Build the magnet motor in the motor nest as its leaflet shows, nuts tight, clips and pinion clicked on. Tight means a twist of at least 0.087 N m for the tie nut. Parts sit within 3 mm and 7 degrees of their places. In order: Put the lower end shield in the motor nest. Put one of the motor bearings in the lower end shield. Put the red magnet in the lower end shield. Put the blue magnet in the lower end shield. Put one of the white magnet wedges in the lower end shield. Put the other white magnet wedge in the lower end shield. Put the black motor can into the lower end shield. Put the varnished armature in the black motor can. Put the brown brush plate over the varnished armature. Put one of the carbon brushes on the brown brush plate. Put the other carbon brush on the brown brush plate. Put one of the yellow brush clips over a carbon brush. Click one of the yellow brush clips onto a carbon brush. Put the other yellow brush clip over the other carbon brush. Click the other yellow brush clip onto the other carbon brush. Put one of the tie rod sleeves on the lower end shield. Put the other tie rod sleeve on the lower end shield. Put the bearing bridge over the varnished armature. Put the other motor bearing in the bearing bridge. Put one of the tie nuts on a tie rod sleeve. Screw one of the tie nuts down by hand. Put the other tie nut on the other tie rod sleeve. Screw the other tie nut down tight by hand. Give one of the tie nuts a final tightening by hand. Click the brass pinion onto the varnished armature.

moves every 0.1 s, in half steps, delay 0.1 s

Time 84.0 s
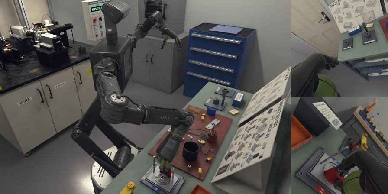C532 R523676394487599503445495416007t514536624i523558626m506559625r490543556l478542550e474604400 L545616594499600500401499515096t515512623i521394624m504394625r487393622l472396602e494603660

Rt501493500i500507500m500507500r500498504l500498504
Ri501505500m500505500r500499504l501497504
Rm501502500r500498507l500499504
Rt501499500r500499504l500500502
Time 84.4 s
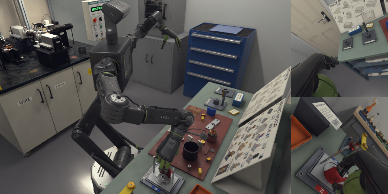C532 R523676394487599503445495416020t514530624i523564626m506565625r490542559l478540554e474604400 L545616594499600500401499515096t515512623i521394624m504394625r487393622l472396602e494603660

R499486502r500500503l500500502
R499474502m500499500r500500502
R499464502r500500502l501500502
R497464501r500500502
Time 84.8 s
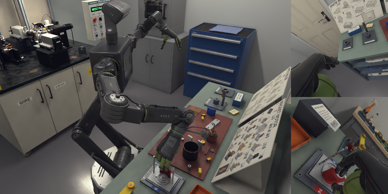C532 R523672394487599503445495416020t515529624i523565626m506564625r490541564l478540556e473603400 L545616594499600500401499515096t515512623i521394624m504394625r487393622l472396602e494603660

R497476501r500500502l500500502
R497490501
Rr500499501
Rl501500501
R499494502t500498500i500502500m500503500
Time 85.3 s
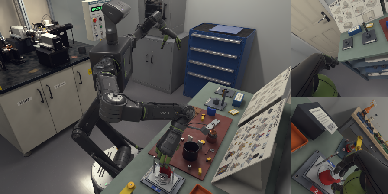C532 R523668394487599503446495416020t515529624i523565626m506564625r490540566l478540559e472602399 L545616594499600500401499515096t515512623i521394624m504394625r487393622l472396602e494603660

R506472511500494500500
R514452523502484501500t500498500l500499501
R525452539502468501500
R534466553501456498500e517478507
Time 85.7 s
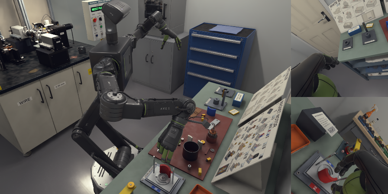C532 R525662397486599503453496412025t515527624i523567626m506567625r490540566l479539560e472601400 L545616594499600500401499515096t515512623i521394624m504394625r487393622l472396602e494603660

R540482560501452498500e523484507
R540492560502450501500e525492508
R541498558502450501500e527494509
R541500558503450499500e526490511
